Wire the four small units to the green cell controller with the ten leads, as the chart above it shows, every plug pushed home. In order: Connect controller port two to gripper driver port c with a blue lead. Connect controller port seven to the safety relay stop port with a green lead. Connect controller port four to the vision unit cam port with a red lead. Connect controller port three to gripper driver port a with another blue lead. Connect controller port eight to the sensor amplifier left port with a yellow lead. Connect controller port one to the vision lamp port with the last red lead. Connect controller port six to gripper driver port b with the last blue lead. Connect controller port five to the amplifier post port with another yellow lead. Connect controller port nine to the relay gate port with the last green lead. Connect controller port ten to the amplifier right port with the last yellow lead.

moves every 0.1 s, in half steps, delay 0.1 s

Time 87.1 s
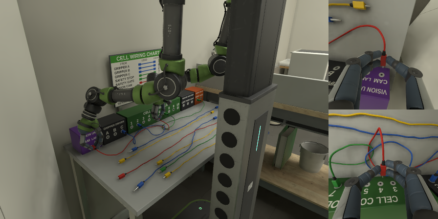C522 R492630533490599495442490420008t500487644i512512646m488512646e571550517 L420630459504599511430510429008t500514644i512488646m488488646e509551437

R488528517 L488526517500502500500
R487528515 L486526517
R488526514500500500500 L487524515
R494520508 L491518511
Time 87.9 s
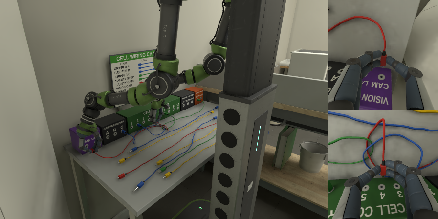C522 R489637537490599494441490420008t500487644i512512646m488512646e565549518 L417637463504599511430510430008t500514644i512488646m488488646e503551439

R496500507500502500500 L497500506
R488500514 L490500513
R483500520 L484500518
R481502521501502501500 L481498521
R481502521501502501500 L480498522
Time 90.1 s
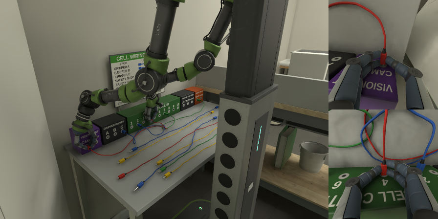C522 R481637546490599495440490421007t500489643i512514647m488513646e553545522 L408637471505599510429511430007t500513643i512488646m488488646e491549445

Rt500497500i500503500m500503500 Lt500502500i500498500m500497500
hold
Lm500498500
hold
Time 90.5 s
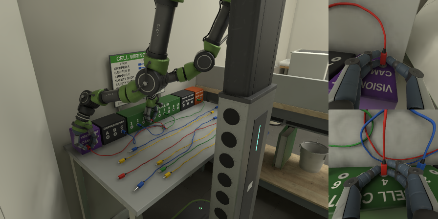C522 R481637546491599495440490421013t500486644i512517647m488514646e554545521 L408637471505599510429511430011t500515644i512486647m488487646e492549444

Rt500501500 Lm500498500
Rt500501500m500502500 L503498500500502500500m500498500
R503500497500502500500t500499500 L506498497501506501500
Rm500501500 L507498496501508501500
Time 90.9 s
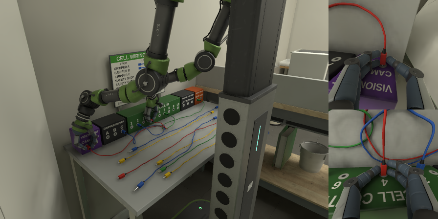C522 R481637545490599495440490421013t500486644i512517647m488516647e554546521 L408637471505599510429511430012t500515644i512486647m488486646e492549444

R503498494 L509500494501508501500
R503498494499502501500 L509500494500508503500
R503498494500504503500 L509500494500510503500m500501500
R504500496
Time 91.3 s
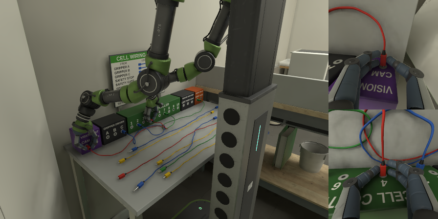C522 R481637545490599495439490421015t500484644i512517647m488517647e554546521 L409637470505599511426511434013t500515644i512486647m488485646e494550443

Rt500501500 L506498497500504500500
R503500500500500500500
Rt500497502i500495500m500496500 Lt500500502i500504500m500503501
Rt500496502i500494500m500495500 Lt500499502i500505500
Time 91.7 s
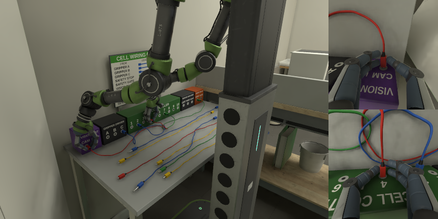C522 R481638544489599495438490422016t500484644i512517647m488517647e555546521 L410638469505599511424510436013t500515644i512486647m488486646e495550442

R501498499t500497501m500495500 Lt500498501m500504500
Ri500495500m500495500 Lt500496500i500501500
Rt500507498i500496498m500496499 Lt500496499i500504499m500503499
Rt500504500i500498500m500498500 Lt500491496i500509496m500508497
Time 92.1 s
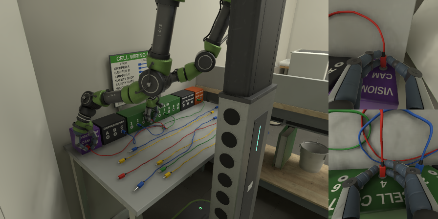C522 R481637544490599495438490422013t500481646i512512647m488512647e554546521 L410637469505599511424510436009t500515646i512489647m488488647e495550442

Rt500504500i500499500 Lt500486493i500513494m500512495
Rt500505498i500495498m500495498 Lt500488495i500510496m500510496
Rt500512494i500488495m500489495 Lt500491496i500508497m500508497
Rt500516492i500485493m500485493
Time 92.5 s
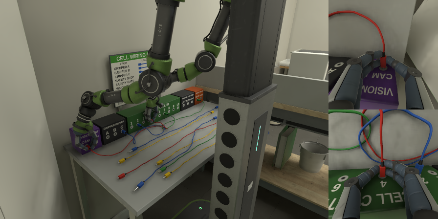C522 R481637544490599495438490422009t500484645i512510647m488511647e554546521 L410638469505599511424510436006t500513645i512490646m488489646e495550442

Rm500486494
R500498503i500487494 L499498504
R496498507t500516493 L494498508
R493498510m500486494 L491498511
R490498513 L487496515t500490496i500509497m500509497
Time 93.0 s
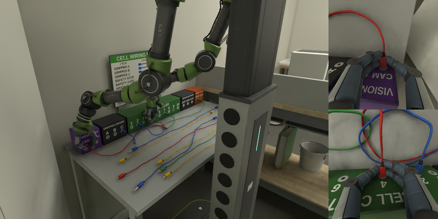C522 R481638544490599495438490422006t500486644i512509646m488509646e554546521 L410638469505599510424511436007t500513645i512490647m488489646e495550443

R487498515 L483496517t500488495i500510496m500510496
R486498517 L480496519t500487494i500512495m500511495
R484498515 L481496518t500487495
R484498515
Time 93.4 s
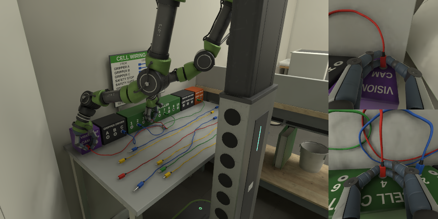C522 R481638545491599495438490422006t500486644i512509646m488510646e552545521 L409638470505599510424511436006t500513644i512490647m488489647e493550444

Lm500512495
hold
hold
R493498507501500501500t500513494i500488495m500488495 L494498506501500501500t500494498i500506498m500506498
R500498500500500500500t500505498i500497498m500497498 L501498499t500501500i500501500m500501500
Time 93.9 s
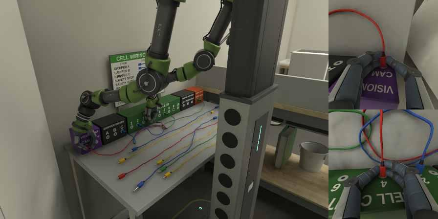C522 R481638545491599494438490422006t500486644i512509646m488510646e552545522 L409638470506599510424511436006t500513645i512490647m488489646e492549444

R501498499t500496501i500507500m500506500 L503498497500500500500t500501500i500499500m500499500
Rt500493501i500510500m500509500 Lt500503500i500497500m500497500
Rt500493502i500510501m500509501 Lt500503500i500496500m500496500
R507496496 L504496496t500506500i500492500m500493500
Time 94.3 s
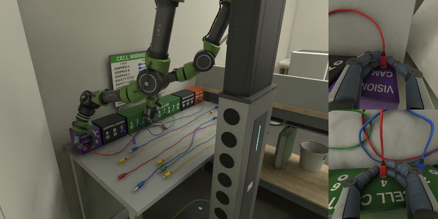C522 R480638545491599494438490422017t500482645i512516646m488516646e553545521 L409638471506599510424511436012t500516645i512487647m488487647e493550444

R519476485t500499500i500502500m500503500 L517478486i500493499
R534458475500502500500m500501500 L532460475501498501500t500503500i500495499
R558454471500514500500 L553454471501488501500i500499500
R580462479501526501500 L568460473500476500500
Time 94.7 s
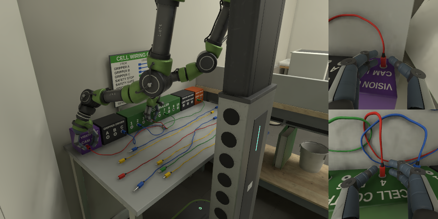C522 R483634543491599495438490422023t500479645i512520646m488520647e556547520 L411634468505599510424511436023t500521645i512480646m488481647e496550442

R602478505501540501500 L575474483500464500500
R613490533500546503500 L574486493500456500500
R619496563499548501500 L565496504500452500500
R619500580499548501500 L556500509500452500500
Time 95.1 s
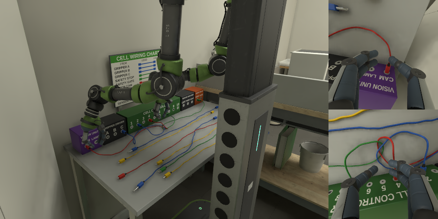C522 R498630544489599497423490437023t500480645i512520646m488520647e571550518 L422630465503599511438511422023t500521645i512480647m488480647e507551438

R619500588500546500500 L551500515501452499500
R620500590500546500500 L549500514501452499500
R622500591501546499500 L549498516501452499500
R622498591503548500500 L549498514501450499500
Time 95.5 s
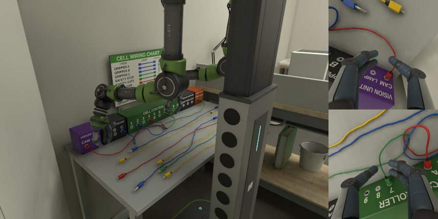C522 R517630558488599499410488458023t500480645i512520646m488520647e583551517 L430630468500599512461511409023t500521645i512480647m488480647e510551436

R620498593503548500500 L551498515501450499500
R620498593503548500500 L549500514500452500500
R620500593501546499500 L548500515500452500500
R620500593503546500500 L548500515500452500500
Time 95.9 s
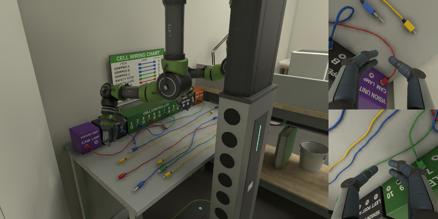C522 R536630572487599503402488483023t500480645i512520646m488520647e589551513 L438630470496599512487512402023t500521645i512480647m488480647e512551435

R620500593503546500500 L548500515503452500500
R620500593503546500500 L548500515503452500500
R620500593501548499500 L551502515503452500500
R622502591501548499500 L552504514501452499500
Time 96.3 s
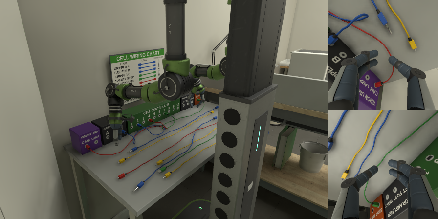C522 R555630587488599506401487508023t500480645i512520646m488520647e588551513 L445630473492599512513512402023t500521645i512480647m488480647e513551433

R623506590501548499500 L554508512501450499500
R624508588503550500500 L555510511501450499500
R624510586501550499500 L556512509501450499500
R626512584501550499500 L556512509501452499500
